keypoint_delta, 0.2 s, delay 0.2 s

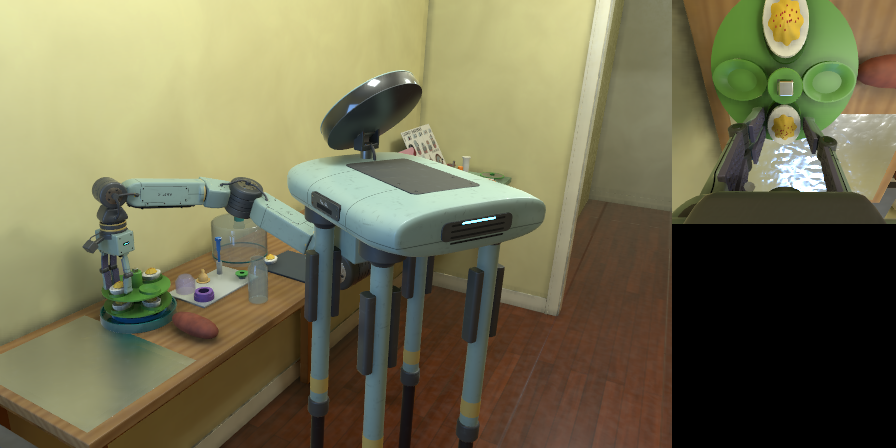R -549 638 1324, 0 100 0, 86 0 -51, 49. Base. Camera 755, 1 33 94, 100 -3 0

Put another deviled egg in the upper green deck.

R505454503497500503505500498 B500500500
